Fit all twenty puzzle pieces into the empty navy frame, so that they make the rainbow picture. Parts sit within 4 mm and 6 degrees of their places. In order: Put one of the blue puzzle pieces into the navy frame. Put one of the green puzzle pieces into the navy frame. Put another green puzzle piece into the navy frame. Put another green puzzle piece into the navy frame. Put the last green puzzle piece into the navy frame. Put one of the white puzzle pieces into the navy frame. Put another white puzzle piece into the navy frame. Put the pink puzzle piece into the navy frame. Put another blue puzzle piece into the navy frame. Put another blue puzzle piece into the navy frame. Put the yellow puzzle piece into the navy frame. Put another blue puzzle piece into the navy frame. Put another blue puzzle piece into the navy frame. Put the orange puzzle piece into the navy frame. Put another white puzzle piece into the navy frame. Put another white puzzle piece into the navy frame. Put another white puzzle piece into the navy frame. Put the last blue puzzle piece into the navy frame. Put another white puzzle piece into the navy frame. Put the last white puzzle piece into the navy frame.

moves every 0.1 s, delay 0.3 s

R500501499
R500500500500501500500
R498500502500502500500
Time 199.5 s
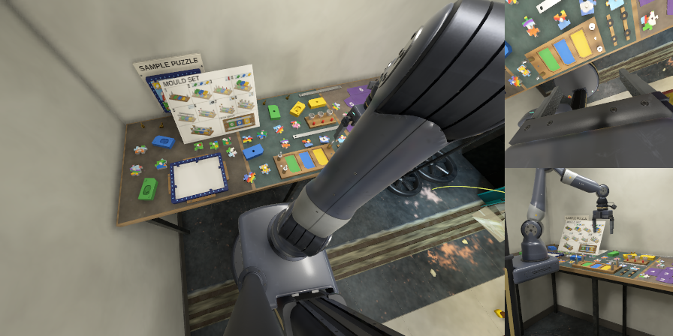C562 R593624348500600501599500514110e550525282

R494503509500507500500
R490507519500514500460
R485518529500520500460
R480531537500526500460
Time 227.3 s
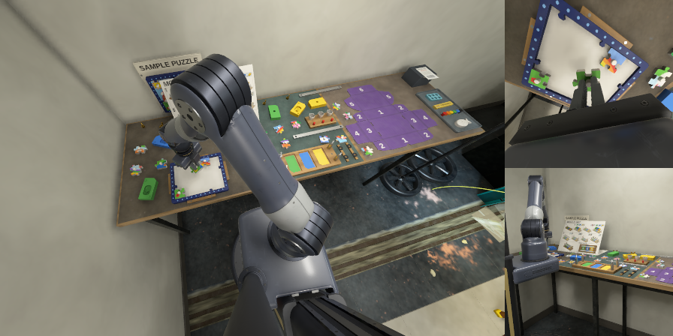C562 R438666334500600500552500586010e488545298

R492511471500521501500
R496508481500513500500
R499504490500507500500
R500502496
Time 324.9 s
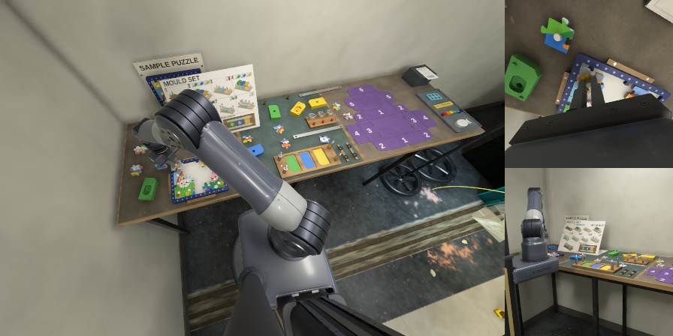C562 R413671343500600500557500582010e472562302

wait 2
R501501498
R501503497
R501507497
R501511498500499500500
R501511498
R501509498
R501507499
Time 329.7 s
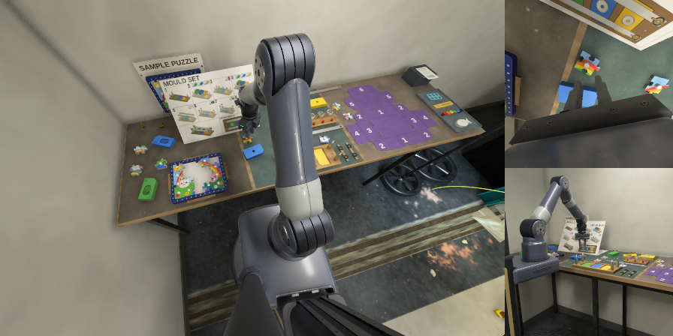C562 R501668385500600500556500583025e517548323

R545504521
R543506520
R537506517
R528506512
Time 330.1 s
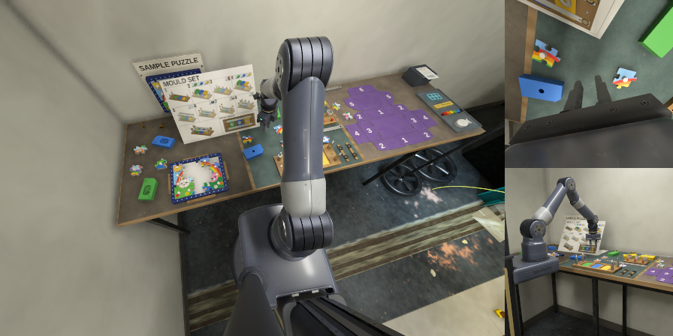C562 R522669395500600500556500583025e528551328

R517505506
R508503503
R503501500
hold
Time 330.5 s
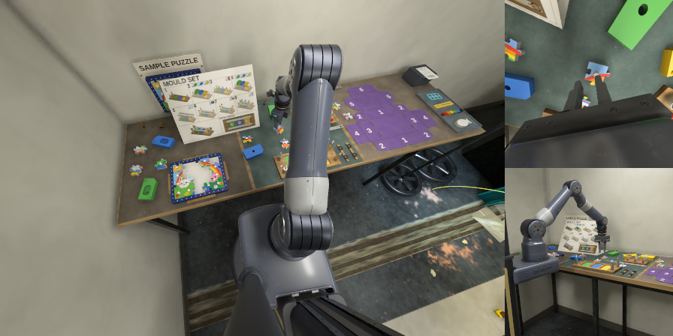C562 R536672402500600500556500583025e536556333

R500500499500500500500
hold
hold
hold
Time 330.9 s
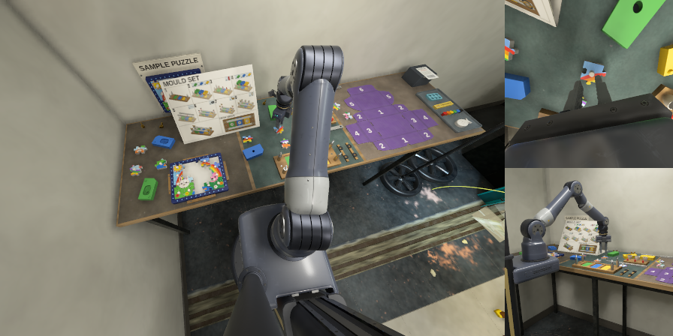C562 R538672403500600500556500583025e537557334

hold
hold
R499501498
hold
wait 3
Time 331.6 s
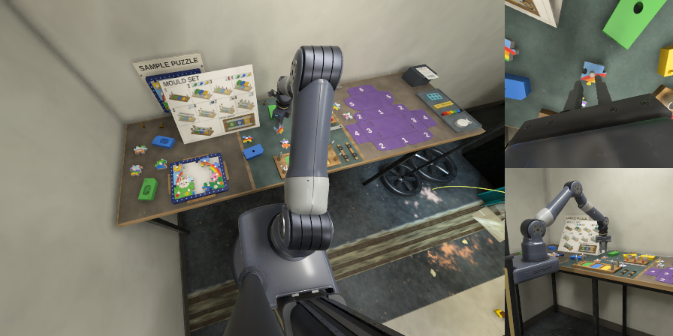C562 R537672403500600500556500583025e537557334

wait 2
R501500500
R502501502
R502504503
R502507503
R502514501
R501519500
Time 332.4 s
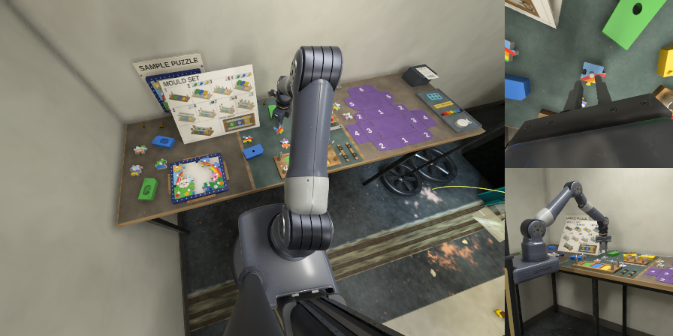C562 R537672404500600500556500583025e537558334

R500516499
R500509498
R500504498
hold
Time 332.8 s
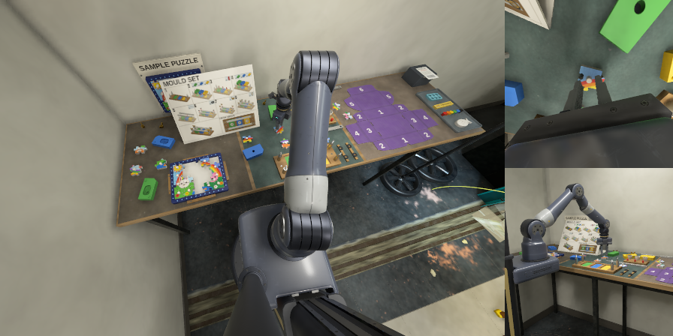C562 R538678405500600500556500583025e537562337

hold
R501500499500500500481
hold
hold
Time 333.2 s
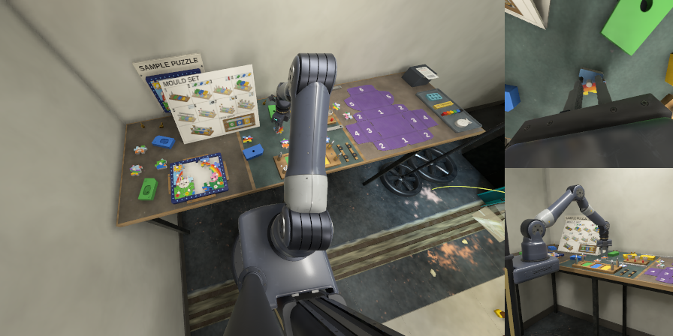C562 R538680405500600500556500583025e537563338

hold
hold
hold
R500501498500500500496
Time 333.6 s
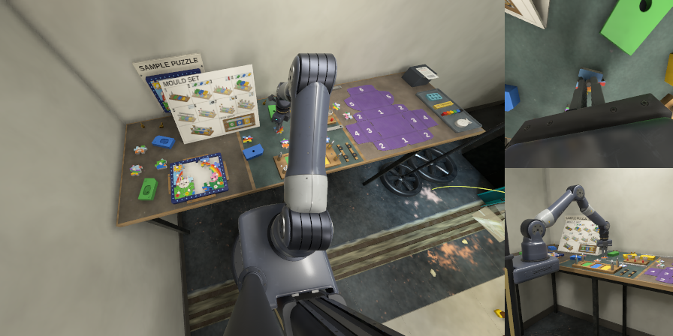C562 R538680405500600500556500583010e537563338

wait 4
R500495499
R500487498
R498474498
R495466496
R487471491500501500500
R477482486
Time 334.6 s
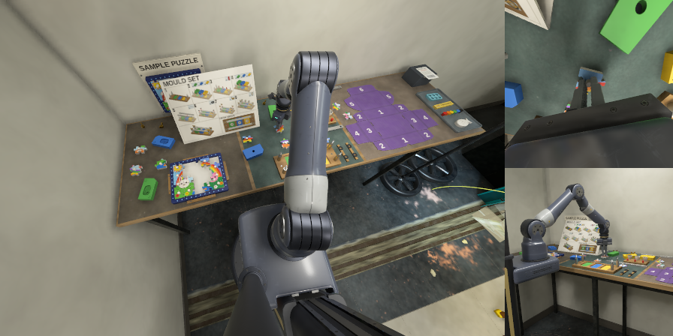C562 R538676404500600500556500583010e537561337

R466493481500501500500
R459498477500502500500
R455500475
R455500475500502500500
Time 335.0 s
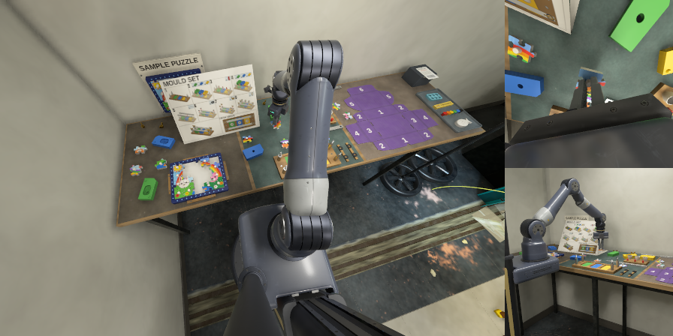C562 R530665401500600500557500582010e534553331

R455501475
R454501474500501501500
R454500475500502501500
R455500475
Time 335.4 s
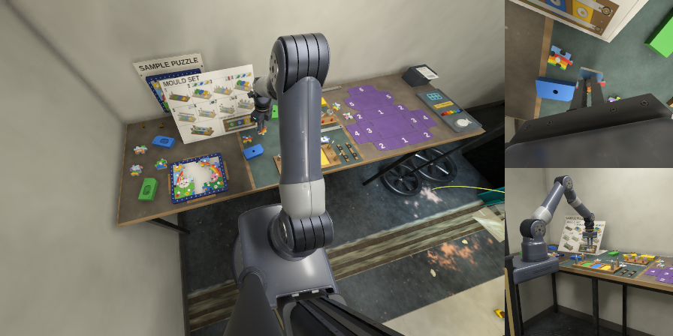C562 R510665390501600500559500580010e524549325

R455501475500502500500
R455501475500502500500
R455500475
R455500475500502501500
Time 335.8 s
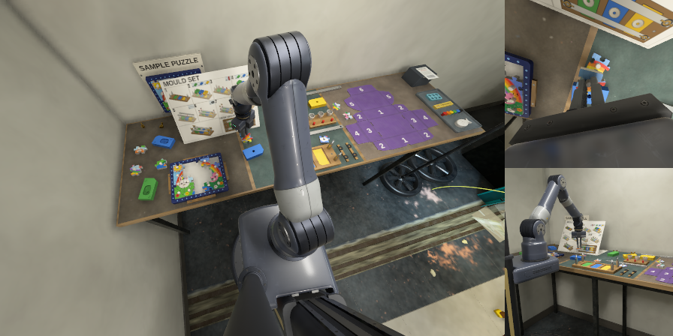C562 R490665380500600500561500579010e514546320

R455500475
R455500475500502501500
R455500475500502500500
R454501475500502500500
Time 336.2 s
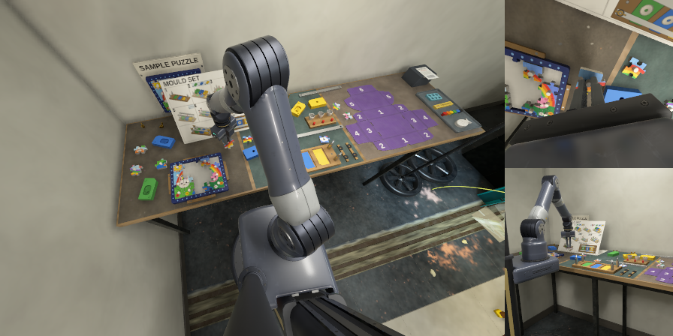C562 R469665369500600500564500577010e504546315

R455501475
R456502475500501501500
R456506475500502501500
R458510477500502500500
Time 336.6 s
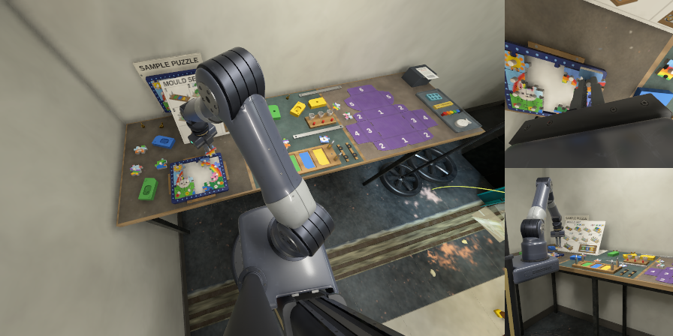C562 R449665358501600500566499575010e494548309

R465512480
R473511484500501501500
R484507490
R493504495
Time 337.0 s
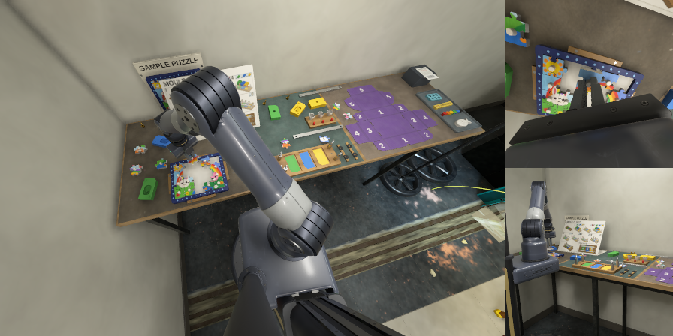C562 R429669348501600500567499574010e483553305

hold
hold
hold
hold
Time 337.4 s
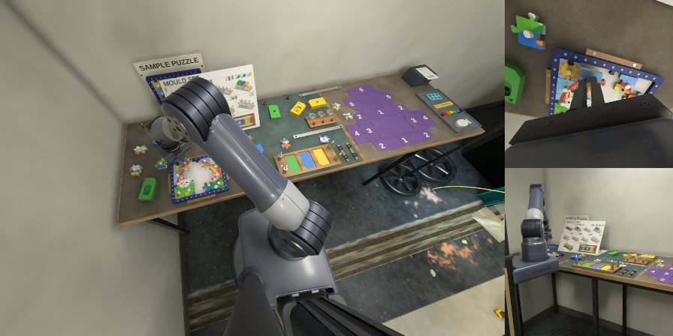C562 R423671345500600500568500573010e477557304

hold
R502500499
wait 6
R502501499
R502503500
R501507500
R501511499500501500500
R501511499
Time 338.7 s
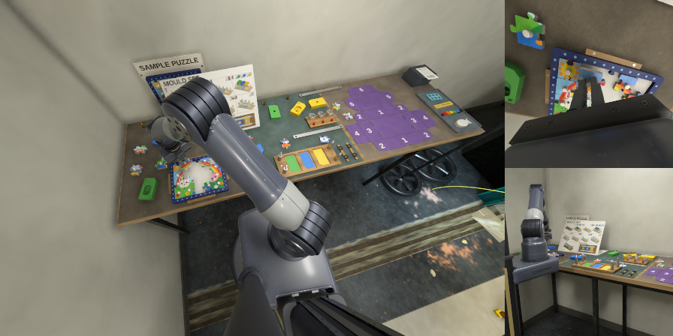C562 R423672345500600500568500573010e477557304

R501508499
R501507499
R501506499
R501504499
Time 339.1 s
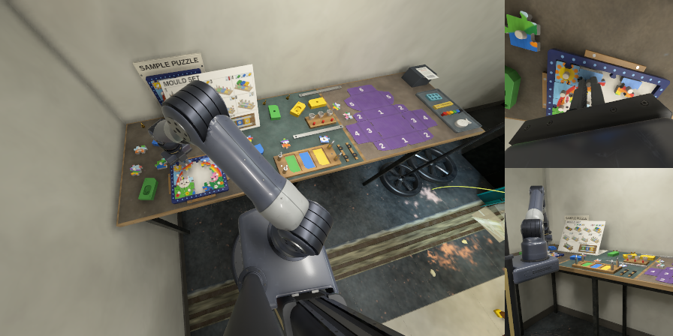C562 R423676345500600500569500573010e476560305

R501502499
hold
hold
hold
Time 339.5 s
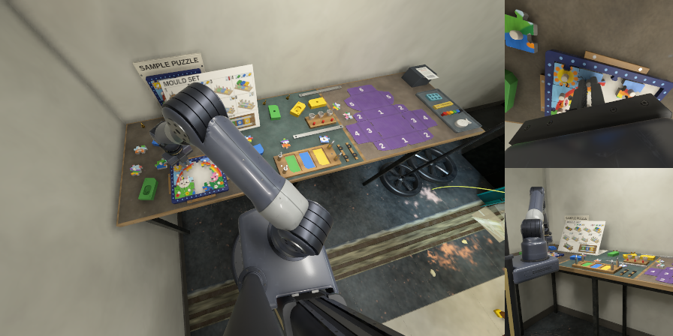C562 R423678345500600500569500573010e475561305

R502500499500500500516
hold
hold
hold
hold
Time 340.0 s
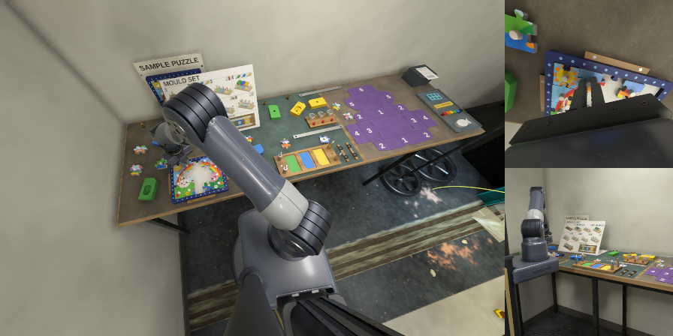C562 R423678345500600500569500573014e475561306

hold
R501497499
R501492499
R503484499
R507478501
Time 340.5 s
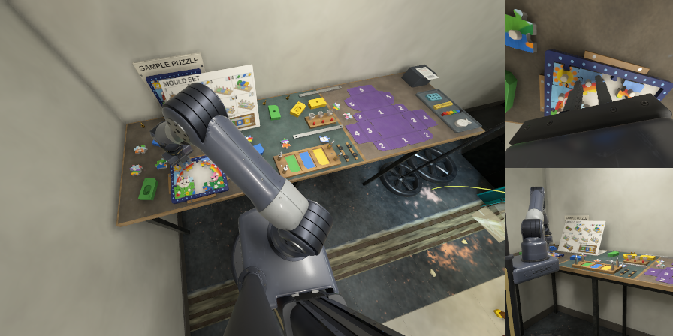C562 R423678345500600500569500573026e475561306

R515481507
R523489512
R533496517
R541499521
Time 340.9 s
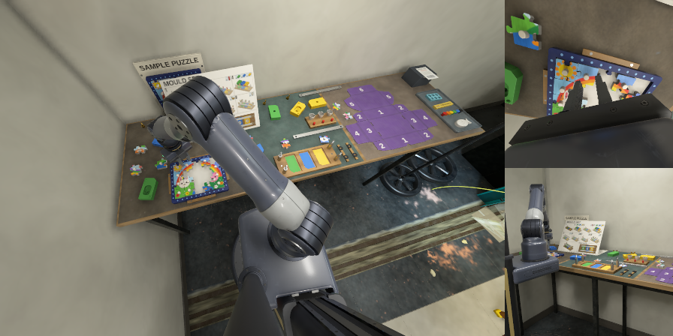C562 R425670346500600500569500573026e478557304

R545500524
R546500524
R545500524
R545500524
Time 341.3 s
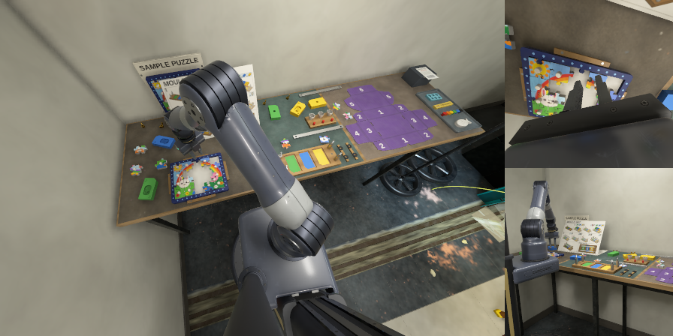C562 R440669355500600500569500573026e486552308

R545500524
R545500524
R545501523
R546502524
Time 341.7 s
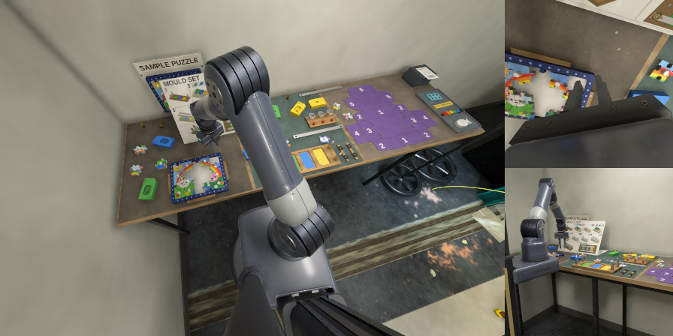C562 R460669366500600500569500573026e496550313

R545504524
R543506523
R536507518
R528506514
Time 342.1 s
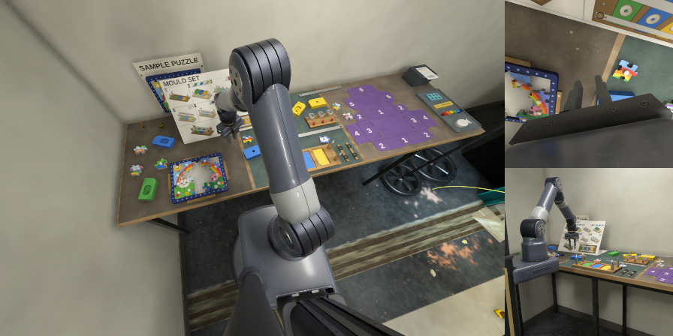C562 R479669377500600500569500573026e506549319

R516504508
R508503504
hold
hold
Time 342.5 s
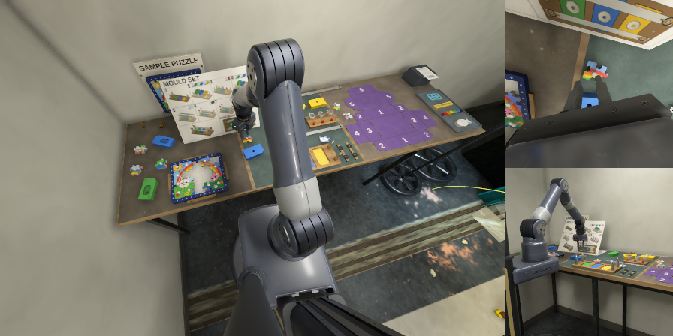C562 R493672385500600500569500573026e513551325

hold
R501500498
hold
R501500499
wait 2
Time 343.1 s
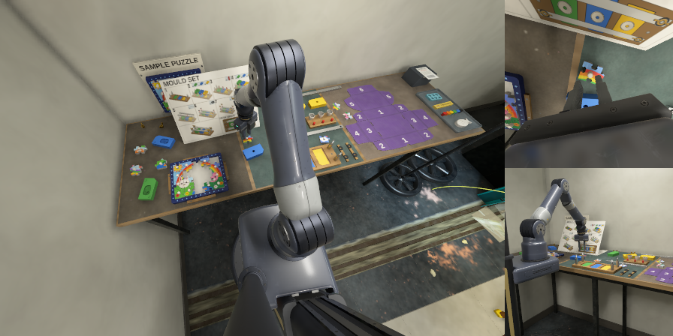C562 R494672386500600500569500573026e514552326

hold
hold
hold
R500501498
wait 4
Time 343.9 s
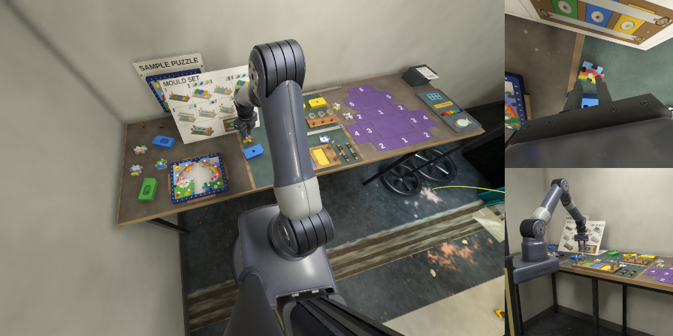C562 R494672386500600500569500573026e514552326

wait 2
R501503500
R501507502
R502514502
R502519501
R501516500
R501510500
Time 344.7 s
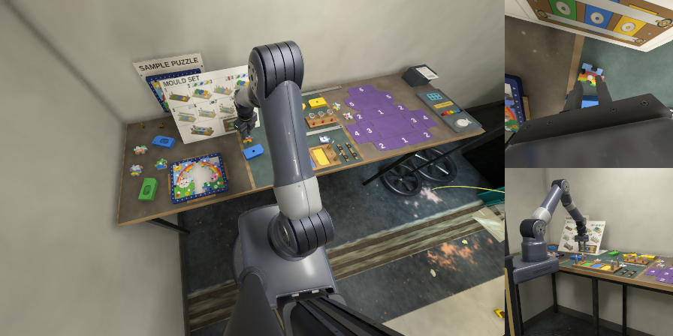C562 R494674387500600500569500573026e514553327

R501504499
hold
hold
R500501499500500500480
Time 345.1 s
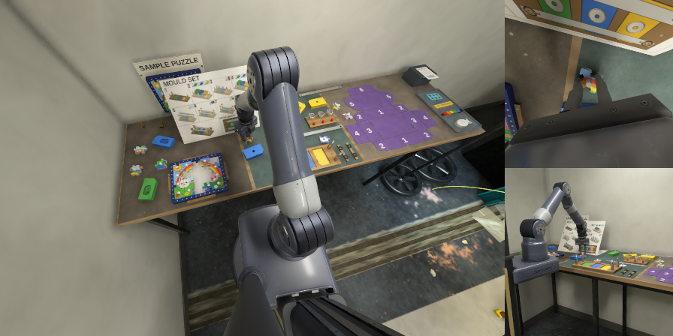C562 R495680387500600500569500573026e513557330

hold
hold
hold
hold
hold
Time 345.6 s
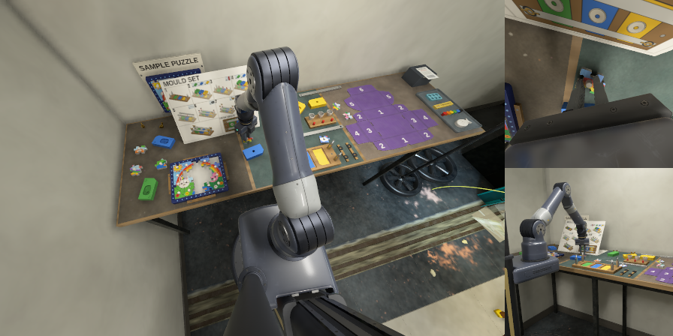C562 R495680387500600500569500573014e513557330

R501500498500500500496
hold
R501500499
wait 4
R501494499
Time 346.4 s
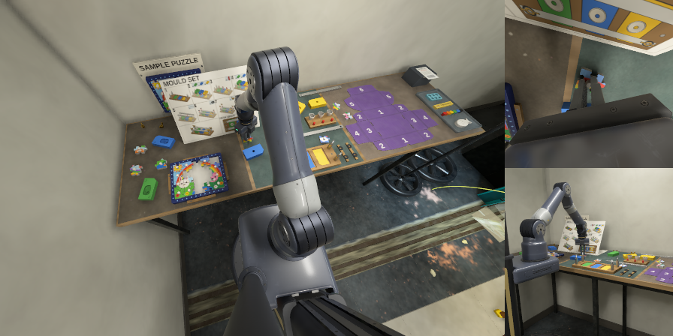C562 R495680387500600500569500573010e513557330

R501487498
R499475497
R495466496
R487471490500499500500
R479483484
R469493478500498500500
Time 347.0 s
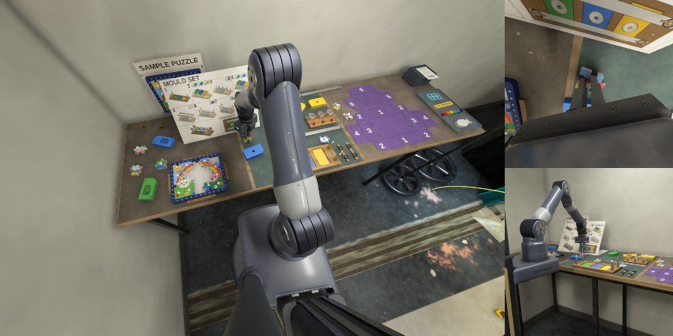C562 R494674387500600500569500573010e514553327

R461498474
R457500472500498500500
R457500471500498501500
R457500470500498501500
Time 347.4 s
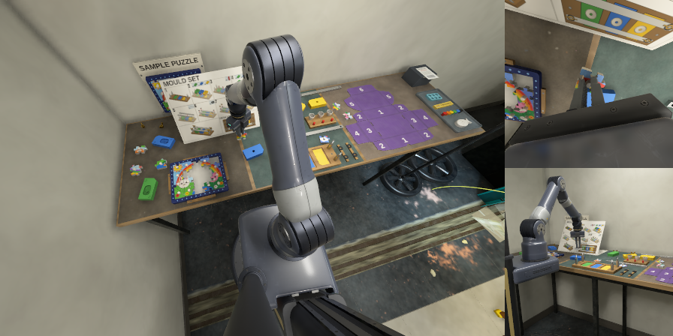C562 R485665381500600500567500574010e510548320

R457501471500498500500
R457502471500498500500
R457503471500498501500
R458506471500498501500
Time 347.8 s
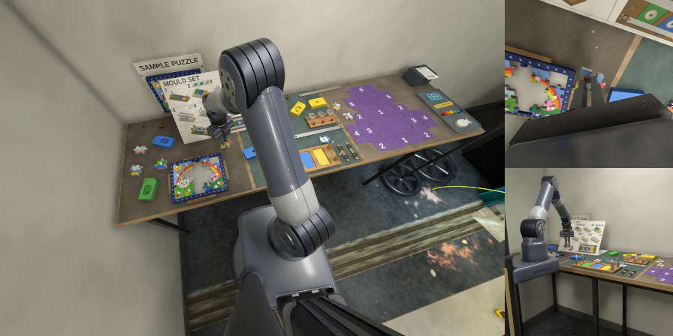C562 R466665369500600500565500576010e501547314

R460509473500498500500
R466511477500498500500
R474511482
R485508489500499501500
